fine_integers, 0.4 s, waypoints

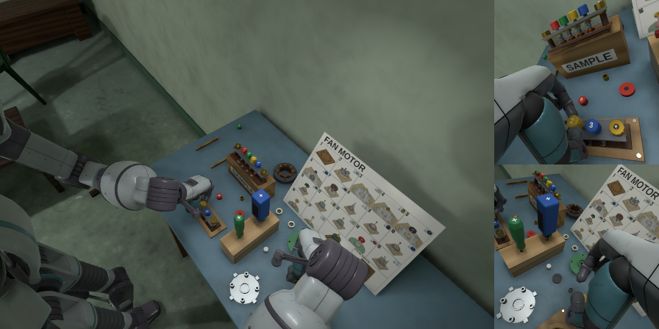R 534 -360 201, -30 7 -95, 77 61 -20, 8, tips 24 38 133, 26 78 136, 9 54 92. L 450 7 66, 0 1 -100, -85 -52 0, 6, tips 24 -38 133, 27 -75 136, 9 -55 81. Base. Camera 286 -554 999, 32 53 -79, 84 -55 -2
53413,-35972,20058,-12637,-25350,1020,761,2396,3823,13301,2625,7849,13559,890,5400,9224,44980,670,6629,-27361,15305,30,628,2425,-3830,13270,2700,-7471,13551,867,-5526,8089,0,0,0

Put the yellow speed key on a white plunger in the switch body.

53402,-35958,20068,-12638,-25350,1019,765,2402,3763,13298,2657,7837,13556,891,5416,9168,44986,651,5646,-27365,15304,25,0,2399,-4081,13199,2750,-7136,13425,864,-5533,8089,-2,-13,-3
